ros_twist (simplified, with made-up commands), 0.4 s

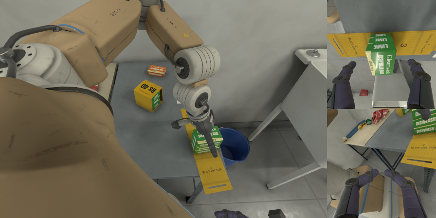R 202 4 862, -37 81 -46, 84 8 -54, 13, tips 0 -15 146, 0 14 147. L 351 192 884, 33 -17 -93, 46 89 -1, 125, tips 0 72 147, 0 -70 147. Base. Head 53 51. Camera 66 61 1373, 37 50 -78, 80 -60 0

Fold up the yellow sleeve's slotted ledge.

right_twist: {linear: {x: 0.039, y: 0.013, z: -0.048}, angular: {x: -0.10, y: -0.19, z: -0.15}}
right_gripper: {position: 0.013}
right_thumb: {thumb_x: 0.000, thumb_y: 0.000, thumb_z: 0.000}
right_index: {index_x: 0.000, index_y: 0.000, index_z: 0.000}
left_twist: {linear: {x: 0.002, y: -0.077, z: 0.064}, angular: {x: 0.29, y: -0.15, z: -0.81}}
left_gripper: {position: 0.097}
left_thumb: {thumb_x: 0.000, thumb_y: -0.013, thumb_z: -0.002}
left_index: {index_x: 0.000, index_y: 0.010, index_z: 0.001}
cmd_vel: {linear: {x: 0.000, y: 0.000}, angular: {z: 0.000}}
head: {pan: 0.00, tilt: 0.00}
